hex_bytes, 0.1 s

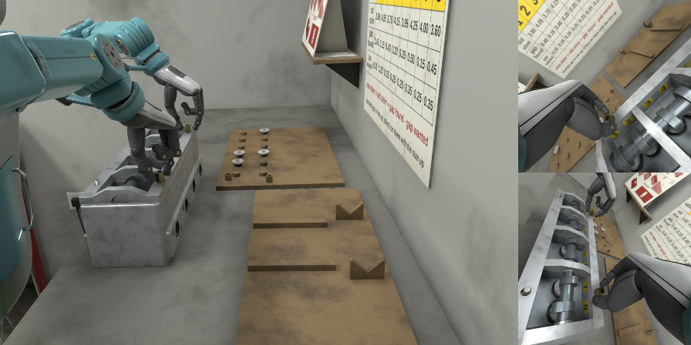R -184 279 711, 0 100 0, 58 1 81, 10, tips 15 29 124, 16 65 126, 6 43 74. L -178 279 997, 0 100 0, -99 0 11, 9, tips 16 -30 124, 15 -65 125, 6 -43 74. Base. Camera 430, -2 38 93, 100 4 0

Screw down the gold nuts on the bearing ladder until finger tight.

80180B8058058015B5E6080080080080080080080080080080480580B80180F5ADE67800800800800800800800800800800800800
